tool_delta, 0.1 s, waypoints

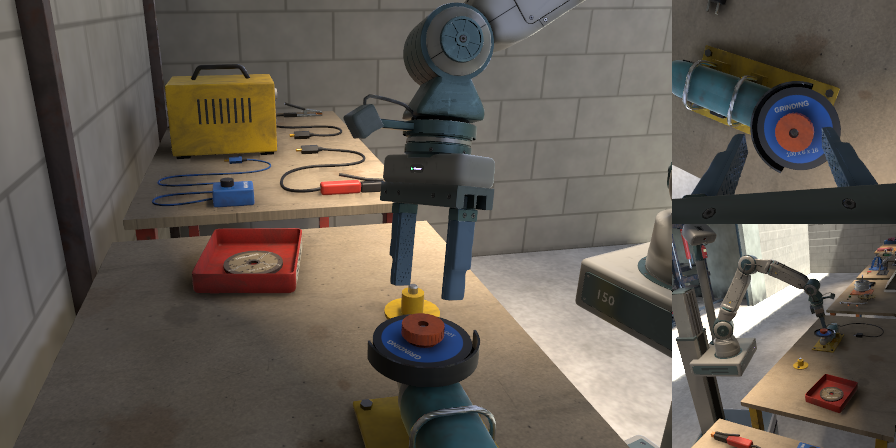R 86 256 506, -9 95 -31, -54 21 82, 66. Camera 424, 0 36 93, 100 1 0

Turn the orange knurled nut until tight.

R496503467526529500537
